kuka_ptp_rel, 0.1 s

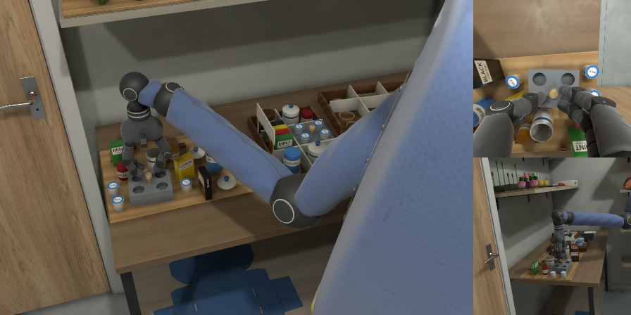R joints 29 -6 10 78 -34 -109 -19, 871 -195 107, 0 0 -100, 69 72 0, 21, tips 0 -23 176, 15 21 178, -15 21 178. Torso joints 933. Base. Camera 2 521 1021, 48 -62 -63, -80 -60 -2

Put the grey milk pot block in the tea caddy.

PTP_REL {A1 -0.08, A2 0.12, A3 -0.13, A4 -0.23, A5 0.02, A6 0.33, A7 0.08}
GRIP(21.1)
